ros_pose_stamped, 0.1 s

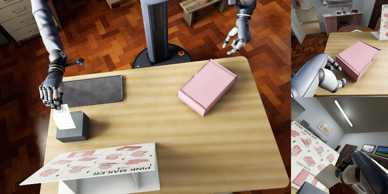R 546 -587 190, 80 -18 -58, 56 -12 82, 0, tips 15 43 123, 18 53 125, 4 52 125, -12 45 120, -28 50 109. L 471 178 115, 5 -55 -83, -100 -8 0, 13, tips 15 -27 124, 15 -67 126, 6 -43 74, -10 -40 66, -21 -39 60. Camera 1003 -280 943, -45 4 -89, 28 95 -10
right_pose: {position: {x: 0.5459, y: -0.5867, z: 0.1902}, orientation: {x: 0.692, y: 0.557, z: 0.285, w: 0.360}}
right_gripper: {position: 0.0000}
right_thumb: {thumb_x: 0.0150, thumb_y: 0.0428, thumb_z: 0.1230}
right_index: {index_x: 0.0184, index_y: 0.0525, index_z: 0.1251}
right_middle: {middle_x: 0.0039, middle_y: 0.0520, middle_z: 0.1249}
right_ring: {ring_x: -0.0116, ring_y: 0.0455, ring_z: 0.1195}
right_little: {little_x: -0.0276, little_y: 0.0499, little_z: 0.1093}
left_pose: {position: {x: 0.4711, y: 0.1779, z: 0.1148}, orientation: {x: 0.704, y: -0.648, z: 0.215, w: 0.196}}
left_gripper: {position: 0.0129}
left_thumb: {thumb_x: 0.0150, thumb_y: -0.0273, thumb_z: 0.1241}
left_index: {index_x: 0.0147, index_y: -0.0671, index_z: 0.1257}
left_middle: {middle_x: 0.0061, middle_y: -0.0432, middle_z: 0.0744}
left_ring: {ring_x: -0.0096, ring_y: -0.0400, ring_z: 0.0664}
left_little: {little_x: -0.0211, little_y: -0.0389, little_z: 0.0595}

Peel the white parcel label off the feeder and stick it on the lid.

right_pose: {position: {x: 0.5554, y: -0.5889, z: 0.2073}, orientation: {x: 0.692, y: 0.557, z: 0.286, w: 0.361}}
right_thumb: {thumb_x: 0.0159, thumb_y: 0.0636, thumb_z: 0.1138}
right_index: {index_x: 0.0198, index_y: 0.0350, index_z: 0.1167}
right_middle: {middle_x: 0.0044, middle_y: 0.0460, middle_z: 0.1218}
right_ring: {ring_x: -0.0119, ring_y: 0.0452, ring_z: 0.1197}
right_little: {little_x: -0.0276, little_y: 0.0503, little_z: 0.1093}
left_pose: {position: {x: 0.4713, y: 0.1777, z: 0.1147}, orientation: {x: 0.704, y: -0.648, z: 0.214, w: 0.196}}
left_gripper: {position: 0.0128}
left_thumb: {thumb_x: 0.0148, thumb_y: -0.0274, thumb_z: 0.1241}
left_index: {index_x: 0.0141, index_y: -0.0670, index_z: 0.1256}
left_middle: {middle_x: 0.0060, middle_y: -0.0431, middle_z: 0.0744}
left_ring: {ring_x: -0.0096, ring_y: -0.0400, ring_z: 0.0666}
left_little: {little_x: -0.0209, little_y: -0.0389, little_z: 0.0595}
